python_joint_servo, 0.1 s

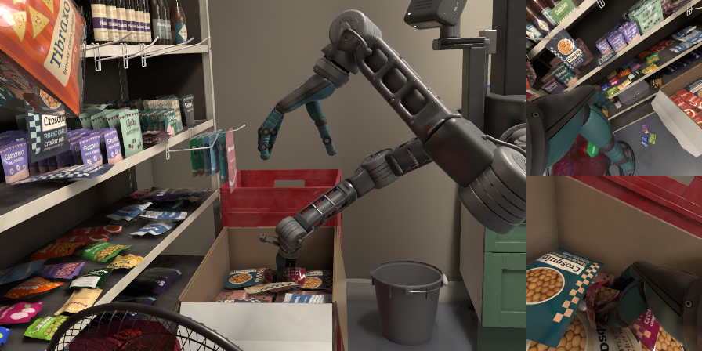R joints 56 41 -84 69 -145 83 -39, 591 -407 437, 21 -2 -98, -10 -100 0, 53, tips 15 14 126, 21 81 127, 3 82 127, -12 87 123. L joints 89 64 -48 109 78 -102 37, 500 332 981, 0 0 -100, -100 0 0, 96, tips 15 12 123, 21 -106 124, 4 -106 125, -13 -107 122. Torso joints 134. Base. Camera 475 1376 1159, 8 -97 -21, -100 -8 -5
right.servo_j([0.976, 0.713, -1.474, 1.208, -2.523, 1.450, -0.680])
right.gripper.move(0.053)
right.move_thumb(0.015, 0.014, 0.126)
right.move_index(0.021, 0.081, 0.127)
right.move_middle(0.003, 0.082, 0.127)
right.move_ring(-0.012, 0.087, 0.123)
left.servo_j([1.561, 1.124, -0.830, 1.896, 1.357, -1.779, 0.649])
left.gripper.move(0.096)
left.move_thumb(0.015, 0.012, 0.123)
left.move_index(0.021, -0.106, 0.124)
left.move_middle(0.004, -0.106, 0.125)
left.move_ring(-0.013, -0.107, 0.122)
torso.move(0.134)
base.move(0.000, 0.000, 0.000)

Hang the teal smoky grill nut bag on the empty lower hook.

right.servo_j([0.976, 0.712, -1.474, 1.208, -2.522, 1.450, -0.679])
right.gripper.move(0.087)
right.move_thumb(0.015, -0.011, 0.122)
right.move_index(0.021, 0.094, 0.125)
right.move_middle(0.004, 0.094, 0.125)
right.move_ring(-0.013, 0.095, 0.122)
left.servo_j([1.562, 1.125, -0.830, 1.895, 1.357, -1.780, 0.648])
